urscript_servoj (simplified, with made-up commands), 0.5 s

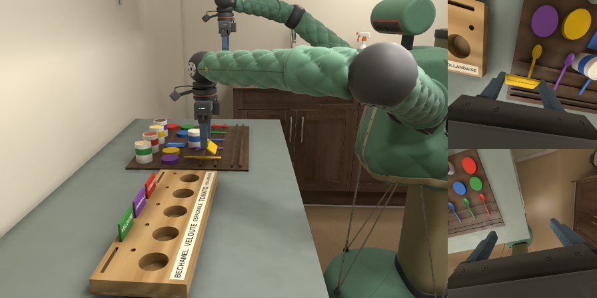R joints 133 46 -109 102 -59 97 -127, 703 -231 294, 0 0 -100, 0 -100 0, 110. L joints 123 57 -117 109 107 -85 47, 727 333 91, 0 -1 -100, 0 -100 1, 69. Torso joints 476. Base. Camera 595 1368 429, 7 -94 -34, -100 -7 -1
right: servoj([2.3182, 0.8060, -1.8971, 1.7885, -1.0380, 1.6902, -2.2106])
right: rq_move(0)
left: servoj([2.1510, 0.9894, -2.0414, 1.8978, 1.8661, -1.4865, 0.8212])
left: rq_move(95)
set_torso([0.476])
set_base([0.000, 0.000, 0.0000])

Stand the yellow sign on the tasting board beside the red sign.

right: servoj([2.3173, 0.8055, -1.8976, 1.7880, -1.0387, 1.6898, -2.2109])
left: servoj([2.1779, 1.1278, -2.0355, 1.9505, 1.5671, -1.2842, 0.7964])
left: rq_move(118)
set_base([0.000, 0.000, 0.0003])
